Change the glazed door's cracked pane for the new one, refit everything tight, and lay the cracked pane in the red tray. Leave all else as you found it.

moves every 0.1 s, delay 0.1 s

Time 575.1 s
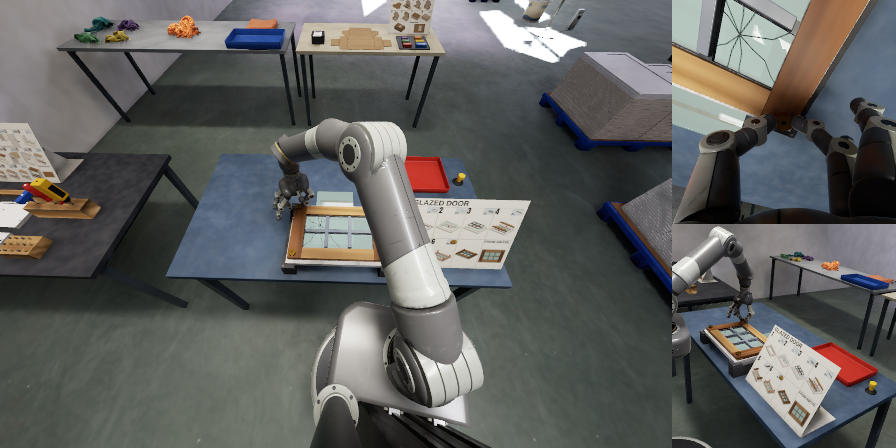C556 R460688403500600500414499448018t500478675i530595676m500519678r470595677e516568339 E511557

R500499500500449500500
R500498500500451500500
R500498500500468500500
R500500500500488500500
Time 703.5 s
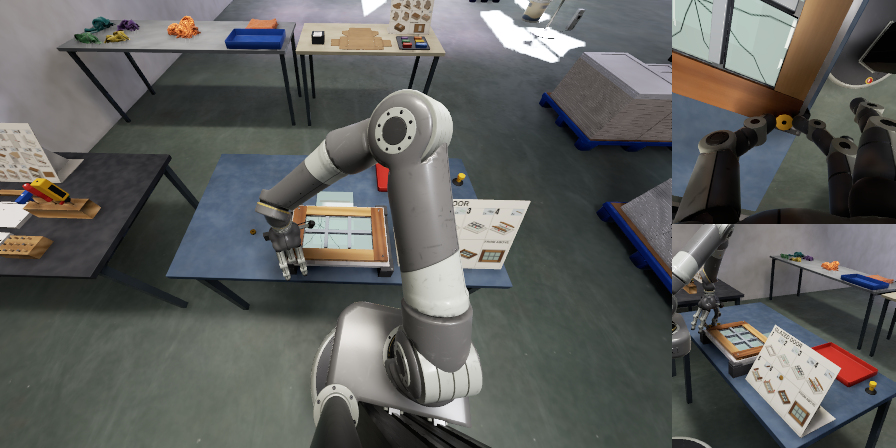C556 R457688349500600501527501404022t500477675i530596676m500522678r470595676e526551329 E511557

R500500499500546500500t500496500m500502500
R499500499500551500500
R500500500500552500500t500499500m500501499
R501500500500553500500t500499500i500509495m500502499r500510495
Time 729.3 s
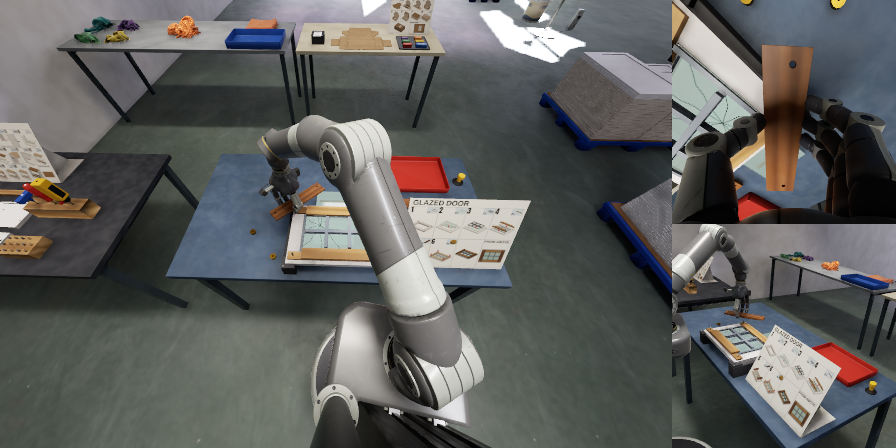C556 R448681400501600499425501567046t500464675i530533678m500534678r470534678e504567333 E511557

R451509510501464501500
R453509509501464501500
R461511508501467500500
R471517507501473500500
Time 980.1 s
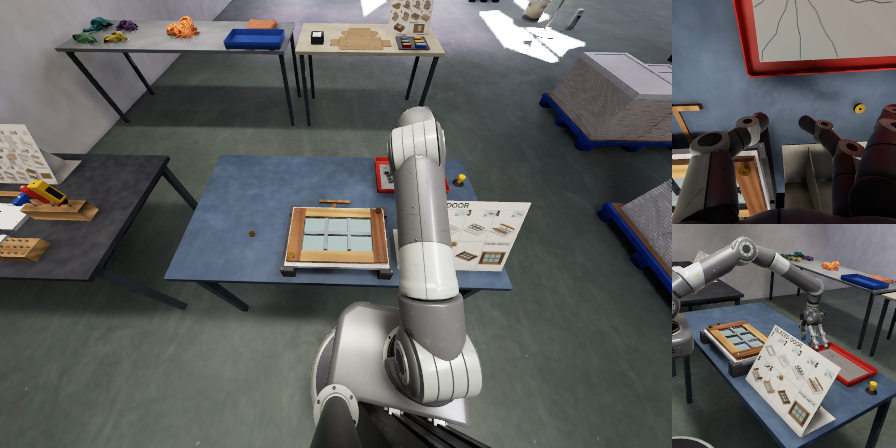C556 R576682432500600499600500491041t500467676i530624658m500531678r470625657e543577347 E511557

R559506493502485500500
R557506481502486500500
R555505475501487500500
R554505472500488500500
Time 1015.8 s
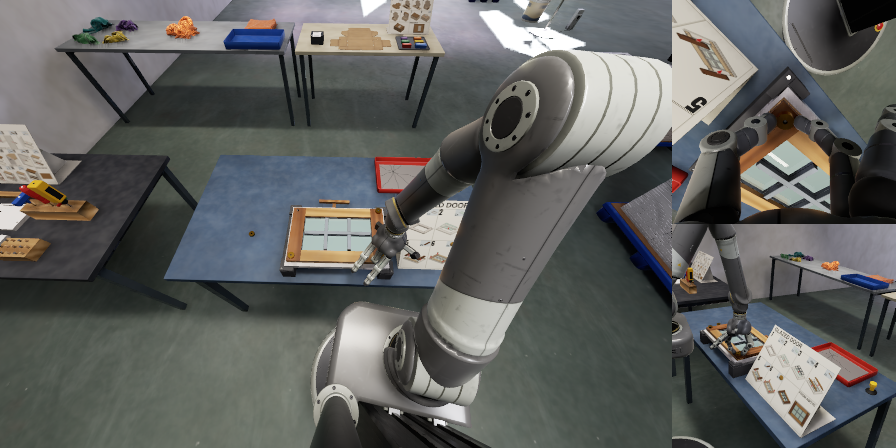C556 R543689343500600500424500435023t500478676i530624657m500524678r470625657e549530302 E511557

R500500500499519500500t500513494i500493506m500477491r500493506
R500500500500541500500t500514494i500491508m500477491r500492506
R500499500500551500500t500515495i500492506m500477491r500492506
R500499500500553500500t500514495i500492506r500492506e484499500
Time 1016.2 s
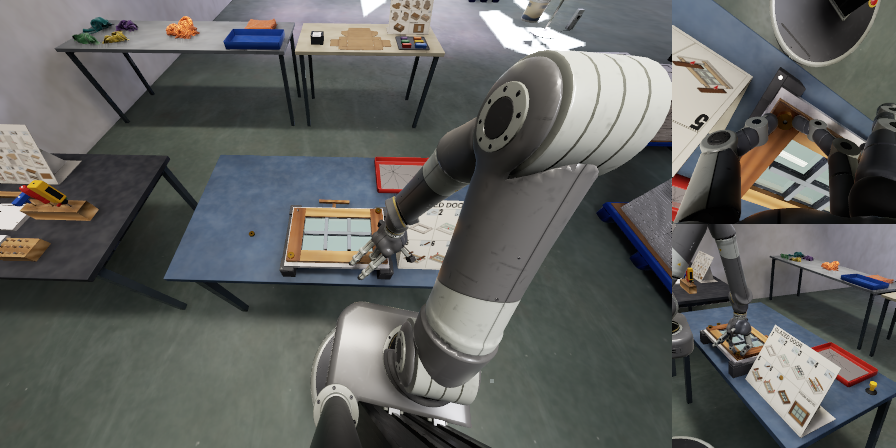C556 R543689342500600500404500471018t500480675i530618663m500521677r470617663e545529302 E511557

R500500501500553500500i500494505r500492505
R500500501500553500500r500492505
R500499501500553500500i500499500r500492505
R500499501500553500500i500498501r500492505
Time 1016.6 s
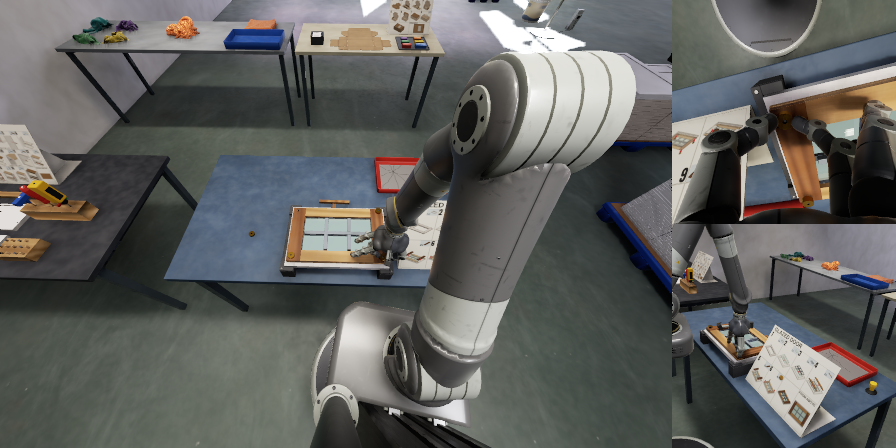C556 R543689342500600500415500552018t500480675i530608670m500521677r470607670e539529302 E511557

R500500501500553500500i500495503r500492505
R500500501500553500500t500512495i500495503m500481492r500495503
R500500502500553500500t500505498i500499500m500492497r500501499e481502500
R500500502500550500500t500499500i500503498m500501500r500505497
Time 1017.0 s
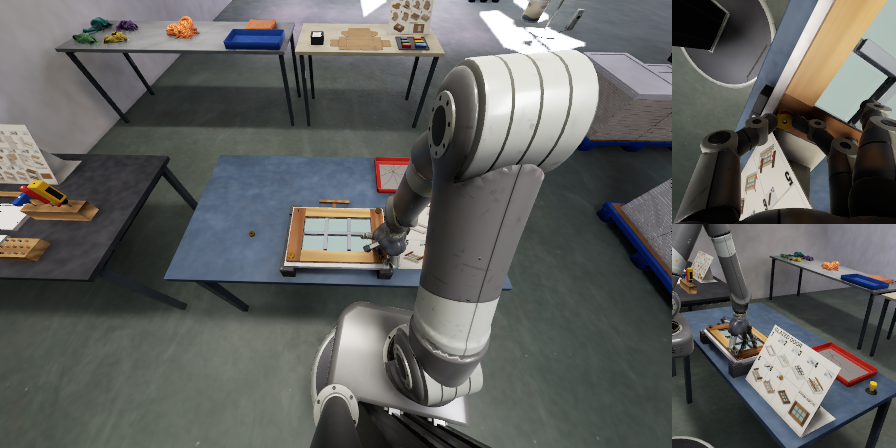C556 R543689342500600499481501598018t500479675i530604672m500521677r470599675e532530303 E511557

R501500501501515500500t500499500m500502500
R501500501501472500500t500498500m500504500
R501500501500450500500t500498500m500504500
R500500501500445500500m500502500
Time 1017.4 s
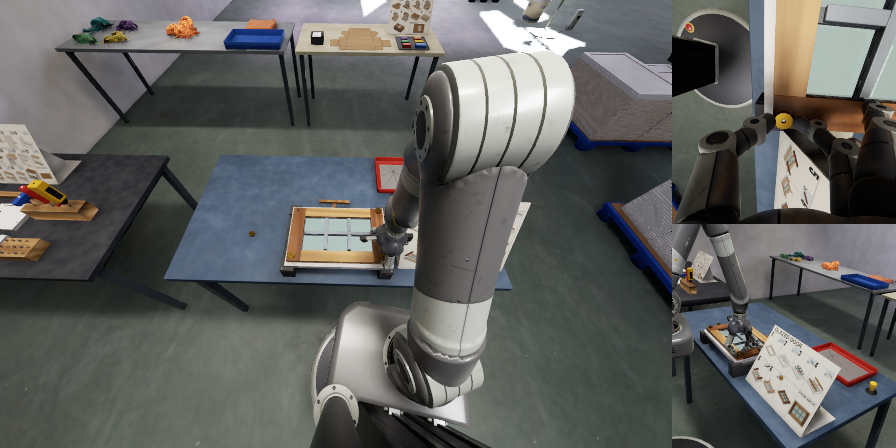C556 R543689343499600500482500598024t500476676i530607670m500523677r470604672e533530302 E511557

R500500500500445500500t500499499
R501500500500446500500
R500500500500446500500t500498499i500505497r500506496
R500500500500447500500t500501501i500517487m500499501r500521485
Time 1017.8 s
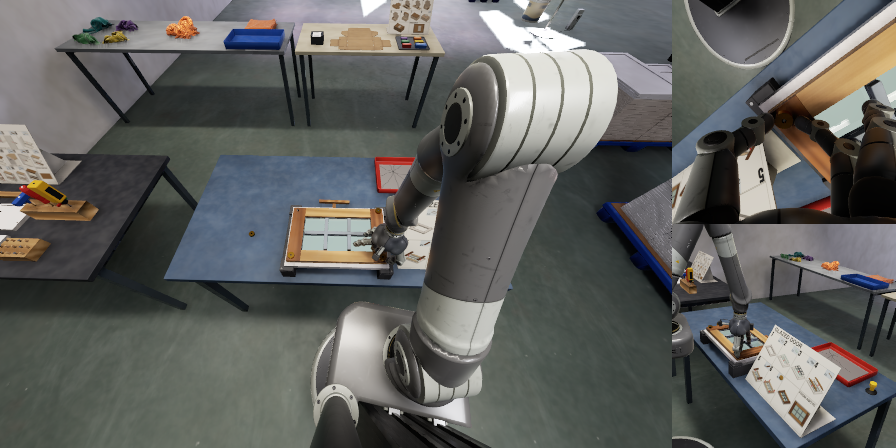C556 R543689343500600500414500551027t500475675i530607670m500525677r470604672e540529302 E511557

R500500500500447500500t500503501i500516487m500497501
R500500500500447501500t500503501m500496501
R500500499500448501500t500504500m500495500e512500499
R501500500501451500500t500505500m500498500
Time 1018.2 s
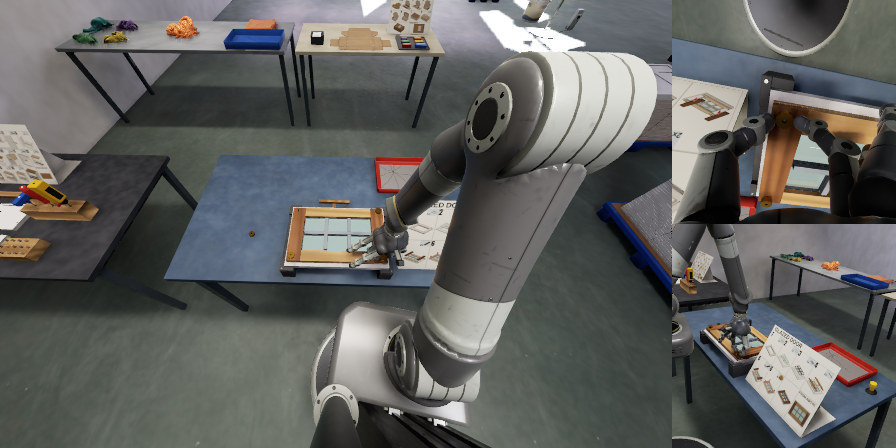C556 R543689343500600500404499471024t500476676i530623658m500523679r470624657e547529302 E511557

R500500499500484500500t500504498i500499501m500491497r500499500
R500500500500528500500t500509496i500496504m500482493r500496504
R500500500500550500500t500515494i500493506m500474489r500493506
R500500500500554500500i500492506r500492506
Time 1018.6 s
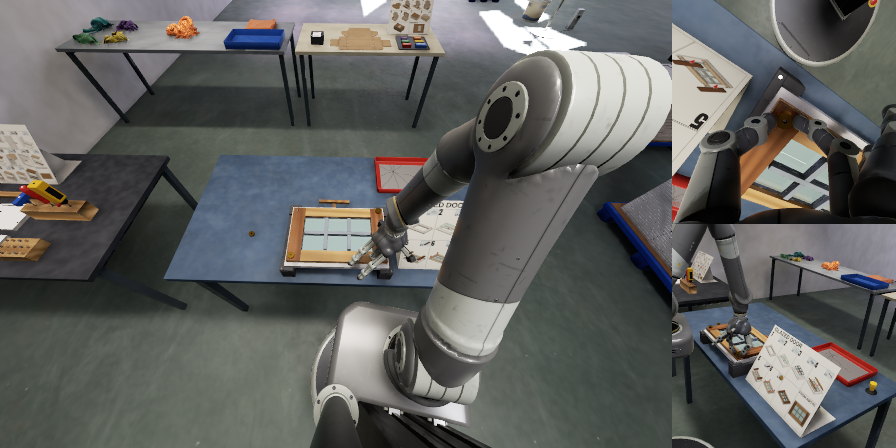C556 R542689342500600500404500471019t500479675i530622659m500521678r470622659e545529302 E511557

R501500500500554500500i500492506m500475490r500492506
R501500500499554500500i500492506r500492506
R500500500499553500500i500492505r500492505
R500500500500553500500i500492505r500492505
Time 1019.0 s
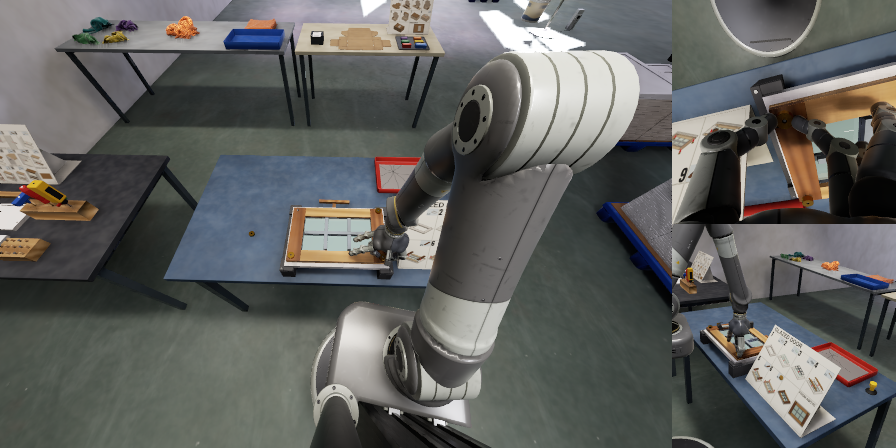C556 R543689342500600500415500552018t500479675i530612666m500521678r470612667e539529302 E511557

R500500500500553500500i500492505r500492505
R500500501500553500500t500513495i500493504m500479491r500494504e481501500
R500500501500553500500t500505498i500499500m500491497r500499500
R500500501500550499500t500499500i500505497m500501500r500504497
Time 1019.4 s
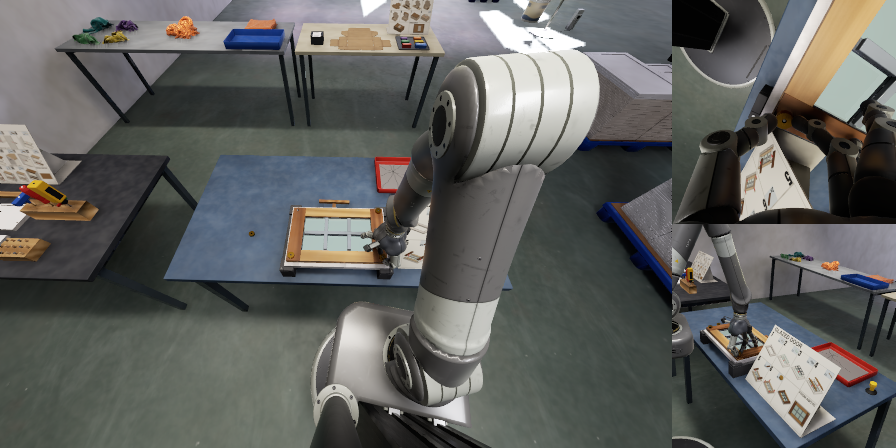C556 R543689342499600500481500598019t500478675i530603672m500520678r470603672e531530302 E511557

R500500501500516500500t500499500m500502500
R498500501500472500500t500498500i500504498m500504500
R499500500501450500500t500498500m500504500
R500500500501445500500
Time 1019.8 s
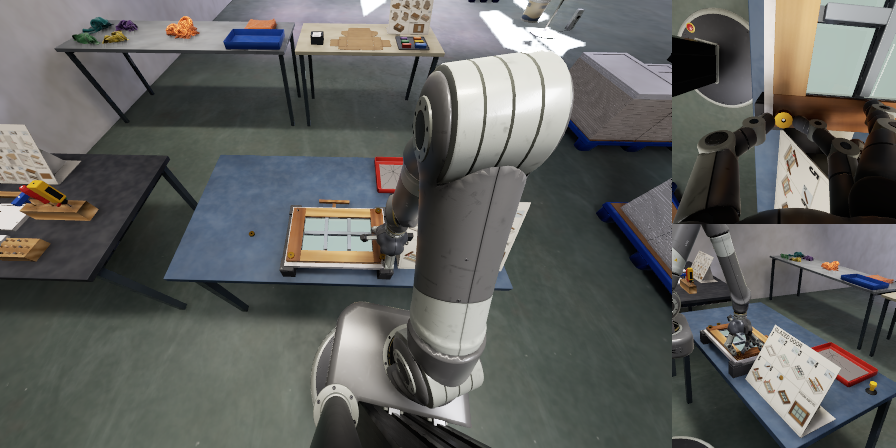C556 R543688343500600500482500598025t500475676i530609669m500523678r470608669e533530302 E511557

R501500500500446500500t500498499m500502500
R500500500500447500500t500498500i500508495r500508495
R500500500500447500500i500511492r500511493
R500500500500447500500t500501500i500514489m500498500r500515489
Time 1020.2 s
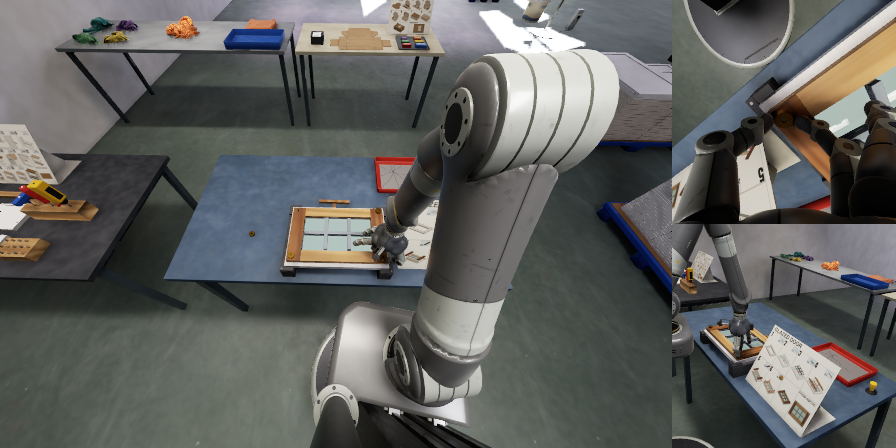C556 R543689342500600500414500551029t500473675i530613666m500525678r470612667e540529302 E511557

R500500500500447500500t500504500m500495500
R500500500500449500500
R500500500500466500500t500504500m500495500r500502498e507500501
R501500499500488500500t500504501m500500499
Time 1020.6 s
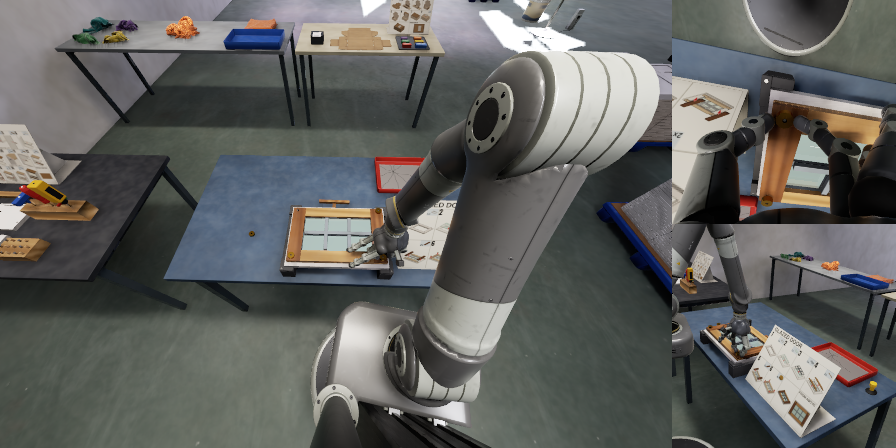C556 R543689343500600500403500476024t500476675i530624657m500523678r470624658e546529302 E511557

Rt500504501m500501500
Rt500501500m500496499
R500500500t500506497i500496503m500485495r500496503
Rt500511495i500493506m500476491r500493506
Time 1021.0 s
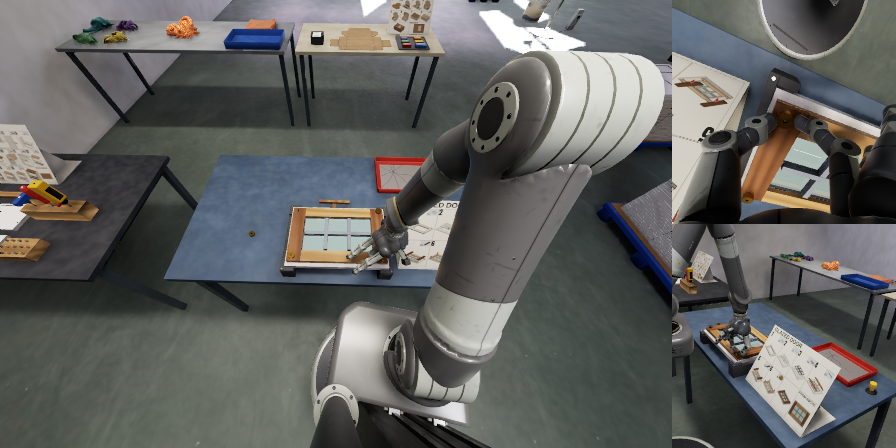C556 R543689343500600500404500471021t500478676i530624657m500523678r470624657e546529302 E511557

Rt500514494i500492506m500473489r500492506
R500500500t500514494i500492506m500475490r500492506
Rt500515494i500492506m500475490r500492506
Ri500492505r500492505
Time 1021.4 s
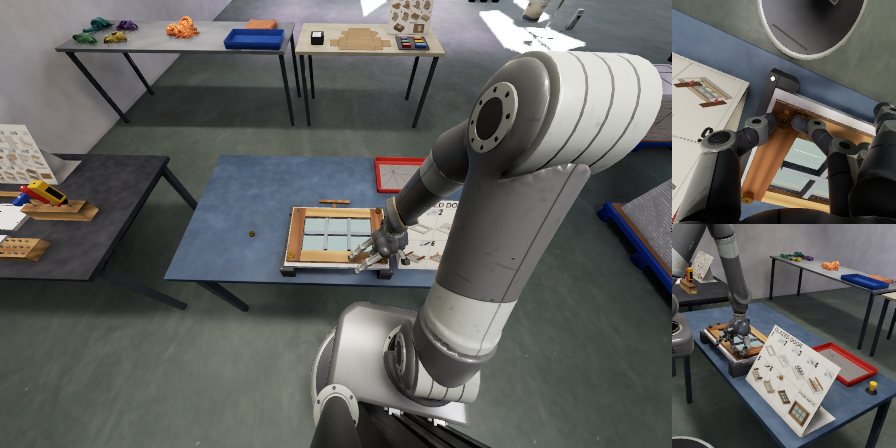C556 R543689343500600500404500471018t500479675i530615664m500520678r470615665e546529302 E511557

Ri500492505r500492505
Ri500492505r500492505
R500500500500509500500i500492504r500492505
R500500500500530500500i500493504r500492505
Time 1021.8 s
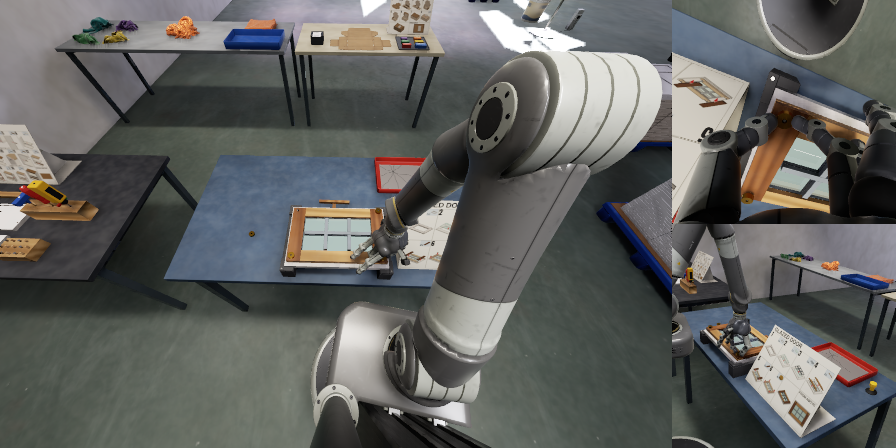C556 R543689342500600500404500473018t500479675i530605670m500521678r470605671e545529302 E511557

R500500500500547500500i500493504r500492504
R500501500500553501500
R500501499499554501500i500494503
R499501497499554500500i500496502r500497501
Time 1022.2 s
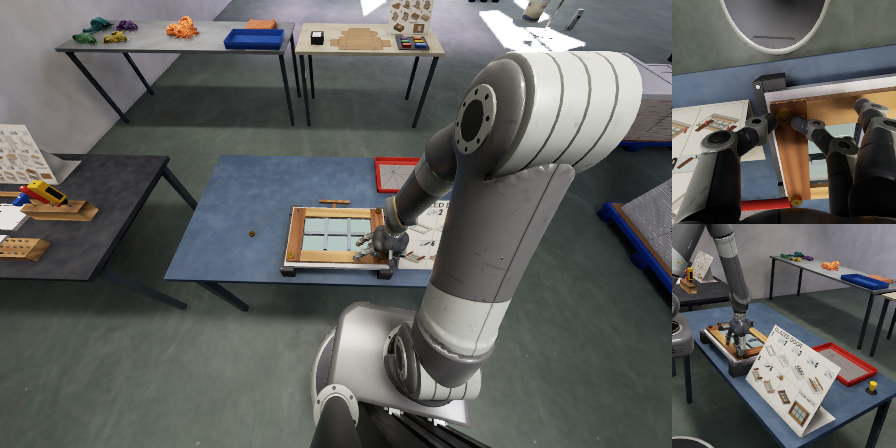C556 R543689343500600501409499542017t500479675i530598675m500519678r470597675e540529302 E511557

R498501497499554500500e480501500
R499501499500554500500
R498502498500553500500t500509497m500488496
R496503498499553500500t500501500i500501500m500501501r500501500
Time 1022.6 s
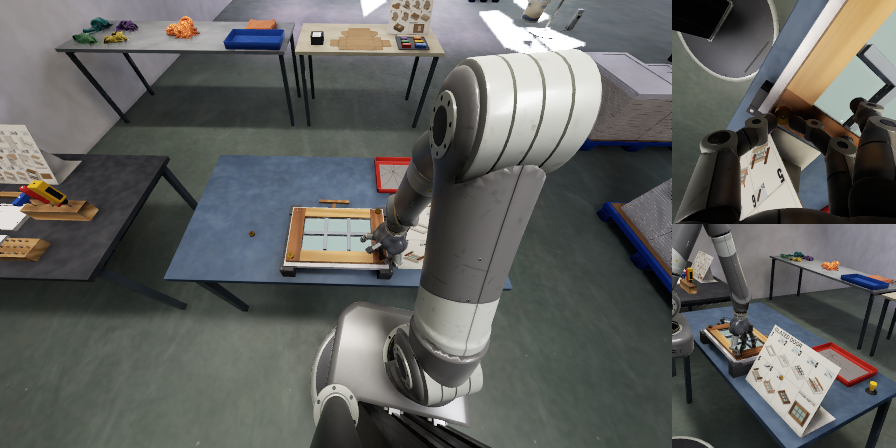C556 R543688343500600501470499595012t500479675i530595676m500514676r470594676e532530301 E511557

R494504498499537500500t500499500m500507502
R496504500500494500500t500497500m500508502
R498504501500459501500t500496500m500508501
R498503500500447501500t500495501m500505501
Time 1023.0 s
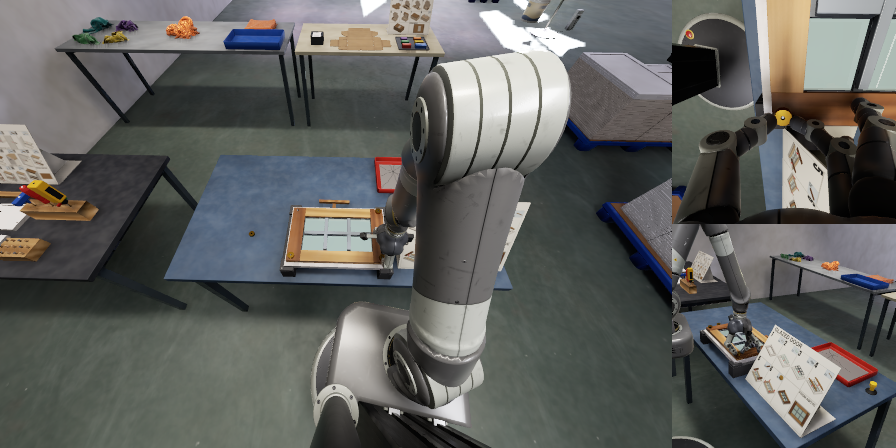C556 R543688342500600500492500600021t500477675i530596676m500521677r470596676e532530302 E511557

R499501500500445500500t500496500
R500500500501446500500
R501500501501447500500t500499500i500529481m500496500r500529481
R501500500500447500500t500499500
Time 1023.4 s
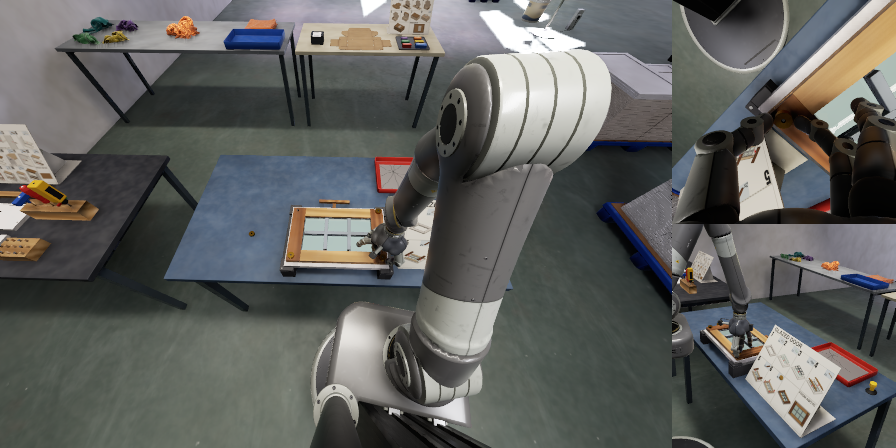C556 R543689342500600500420500560028t500473675i530597676m500524678r470596676e540529302 E511557

R500500500500447500500m500496500
R500500500500447500500t500501500m500499499e512500501
R500500499500464500500t500505499i500500499m500491497r500499500
R501500499500507500500t500511497i500495504m500482493r500494505
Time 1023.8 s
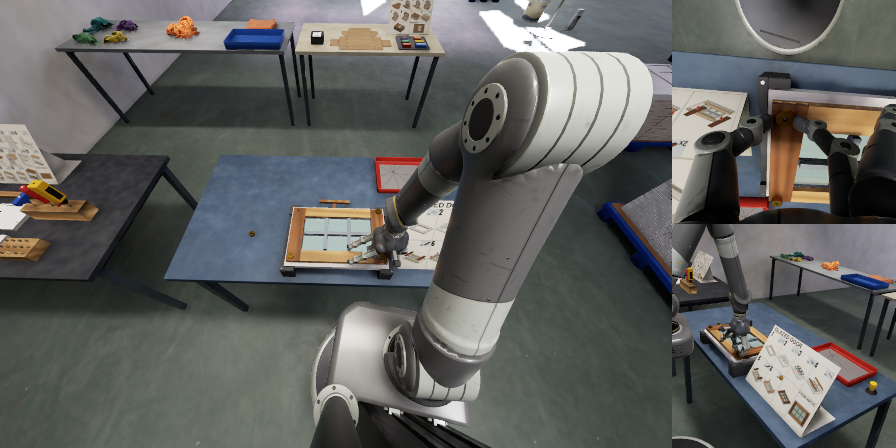C556 R542689343500600500401500484027t500473675i530624658m500523678r470624658e545529302 E511557

R501500499499542500500t500515495i500493506m500475490r500492506
R501500500500554500500i500492506r500492506
R501500500500555500500t500512496i500492506m500475490r500492506
R501500498499555500500i500492506m500478491r500492505
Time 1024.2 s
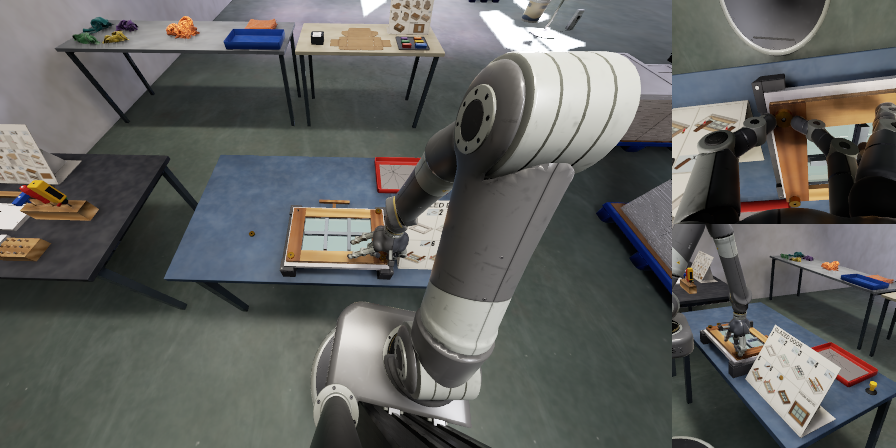C556 R543689343500600500409500541017t500478674i530616664m500518677r470615664e540529302 E511557

R500501497499556500500t500513495i500492505r500492505
R500502499500556500500t500512496i500492505r500492505e481502501
R499502498500555500500t500511496i500492505m500483493r500492505
R497502497499555500500t500506498i500493504m500491497r500492504
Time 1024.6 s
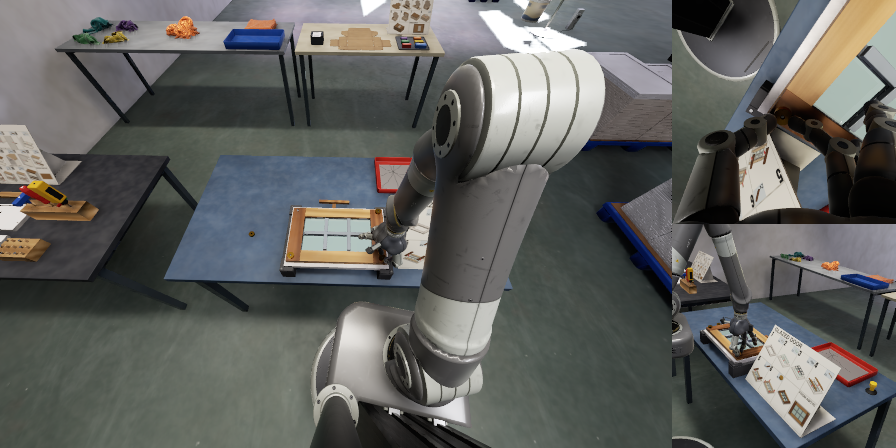C556 R543688343500600500469500595013t500478674i530606671m500514675r470606671e532530302 E511557

R495504498499546500500t500502500i500497502m500496500r500497502
R496505499500525500500t500498501i500503498m500500501r500504498
Ri500508495r500509495
Ri500509494r500509494
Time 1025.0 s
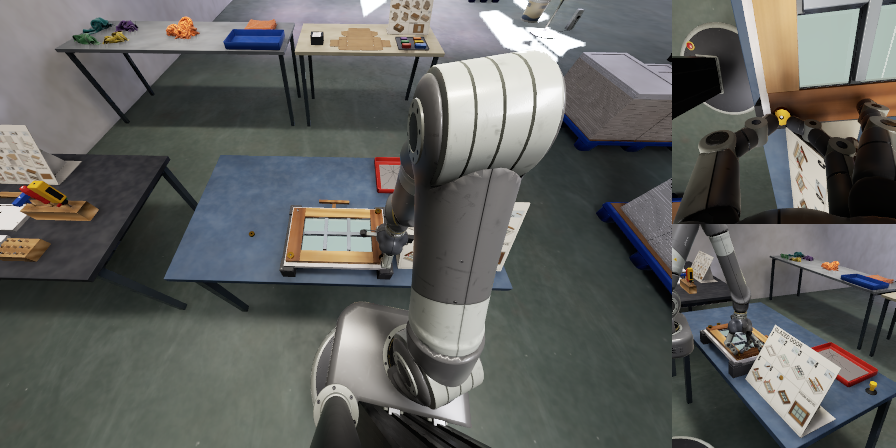C556 R543688343500600500521500598010t500481673i530604672m500514675r470603672e529530302 E511557

Ri500507495r500508495
R499500501500500500500
Ri500503498r500504498
Rt500500501m500498500
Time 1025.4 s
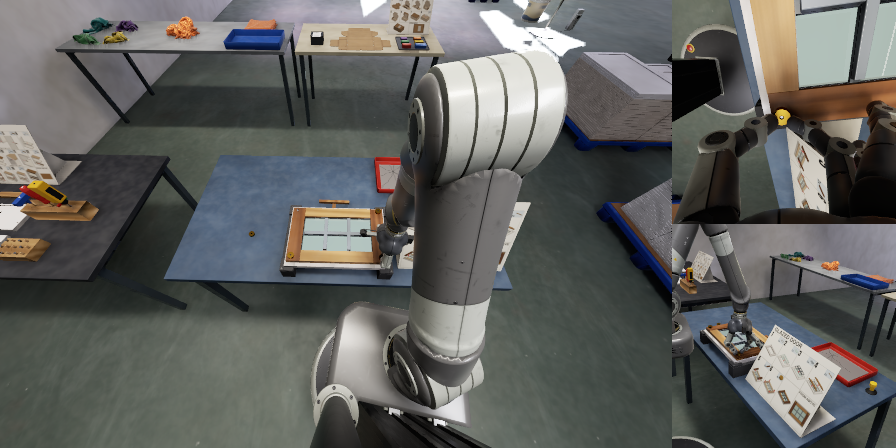C556 R543687343500600500520500598011t500480674i530612667m500514675r470613666e529530301 E511557

Ri500502499
hold
R500500500500500500500t500501501m500498500r500500499
hold
hold
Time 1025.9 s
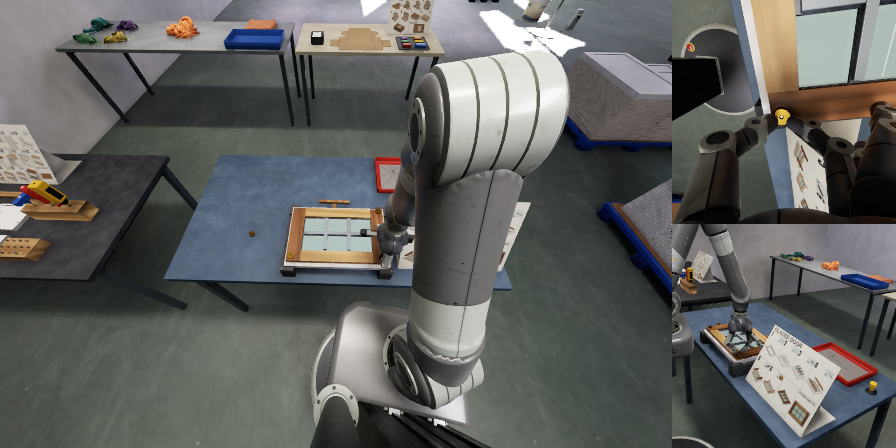C556 R543687343500600500519500598010t500480674i530614665m500513676r470614666e529530301 E511557

Rt500501500m500497499r500501500
R499502500i500501499m500498500r500501500
R498505500500503500500t500496501i500504497m500505501r500504498
R498507499500504500500t500490502i500508493m500513502r500507494
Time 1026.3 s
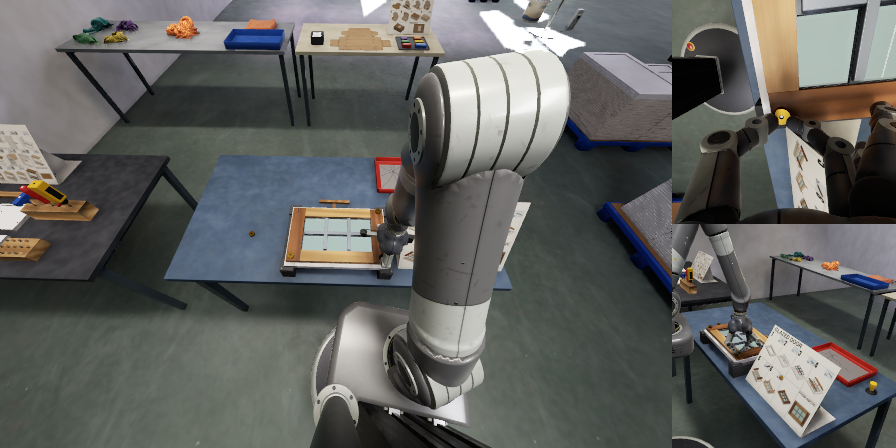C556 R543687343500600500521500598010t500480674i530615664m500514676r470616664e529530302 E511557

Rt500487502i500509492m500517502r500509493
R498501500t500486502m500516502
R499488501t500489501i500504497m500508501
R498473501t500496500
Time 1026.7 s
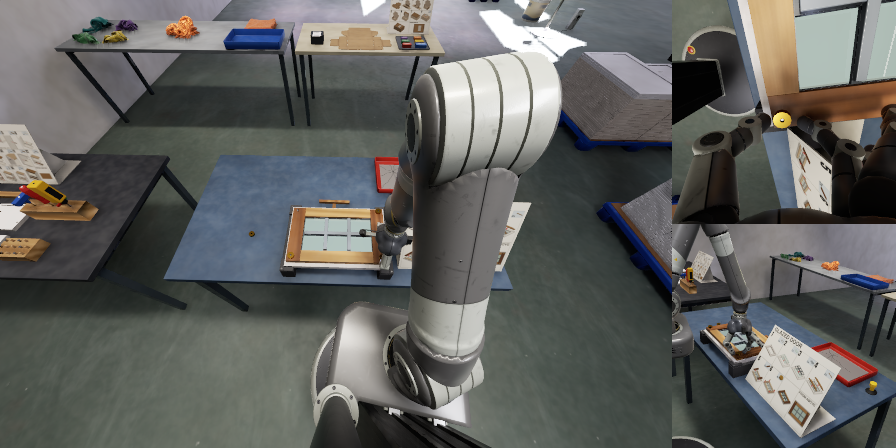C556 R543686342500600500522500597040t500467676i530624657m500531678r470624657e529529299 E511557

R492460502t500499500
R481462505500496500500t500502500m500499500
R463481511500488500500
R448499516499483500500
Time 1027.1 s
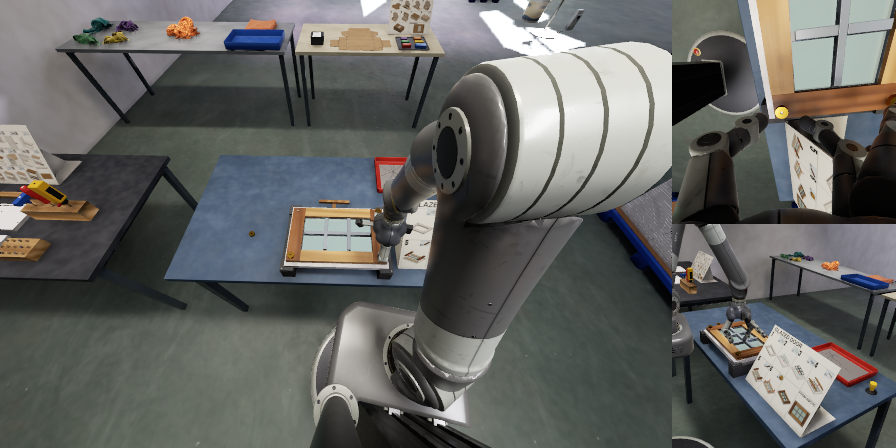C556 R533672346499600501514499599041t500467676i530625657m500531678r470624657e528524287 E511557

R441507517499482500500
R441507517500483500500
R442506516500483500500
R441506516500483501500
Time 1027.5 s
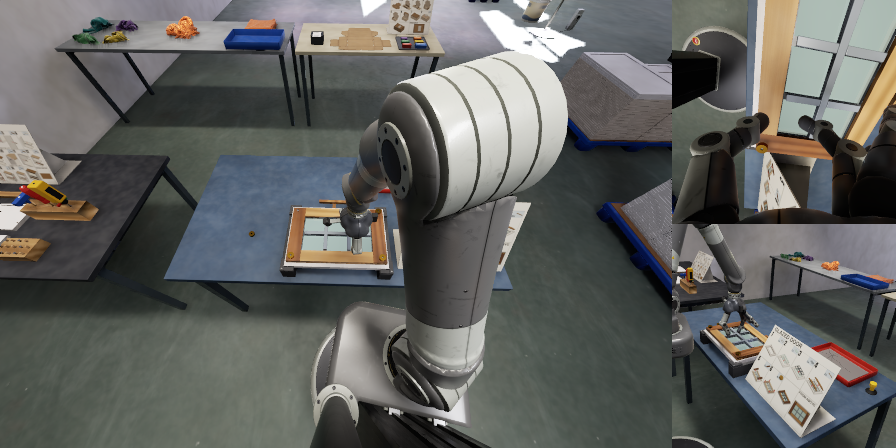C556 R508675353501600499487501599040t500467676i530625657m500530678r470624657e517529294 E511557

R441507517500483501500e473514513
R442506517501483501500e472516512
R442506517501483501500
R442506516500483501500
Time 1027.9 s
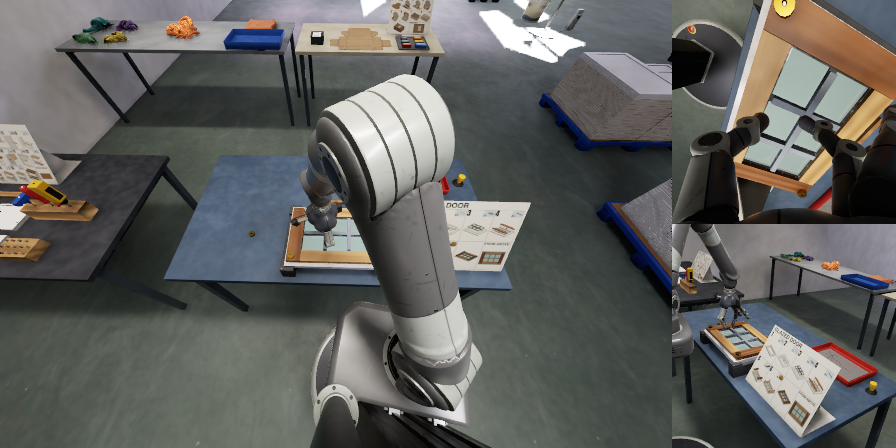C556 R482678361501600500461501592040t500467676i530625657m500530678r470624657e505536300 E511557

R442506517500483501500
R442506517501483501500
R442506516501483501500
R442507516500484501500
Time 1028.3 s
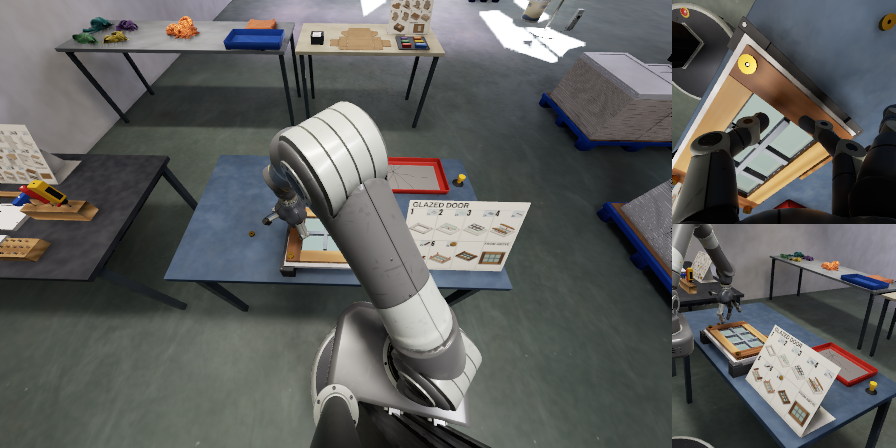C556 R456681369501600499438501578040t500467676i530625657m500530678r470624657e494546307 E511557

R442507517500484501500
R442507517501483502500e474532512
R442506516501483502500
R444506516501484501500
